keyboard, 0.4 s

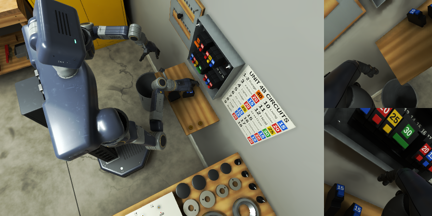R 195 994 562, 43 90 11, 87 -44 21, 96, tips 15 -12 123, 24 106 124, 6 106 125, -10 40 66, -21 39 59. L -52 962 757, -19 98 -9, -89 -21 -41, 96, tips 15 12 123, 23 -104 125, 6 -106 125, -10 -40 66, -22 -39 59. Base. Camera 1989, 3 92 39, 100 -3 0

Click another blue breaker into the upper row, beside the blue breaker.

R> d4 f22 w4 k2 e1 j5
